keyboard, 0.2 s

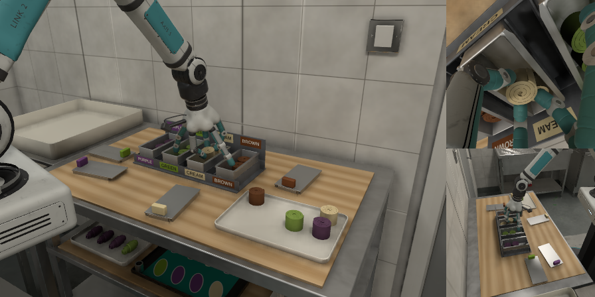R -53 414 981, 14 96 22, 52 -26 81, 32, tips 0 -23 146, 93 -31 143, 15 20 146, -15 20 145, -101 -33 139. Base. Camera 492, -1 39 92, 100 2 0

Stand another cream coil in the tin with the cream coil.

> f7 w1 x15 middle -1 0 0
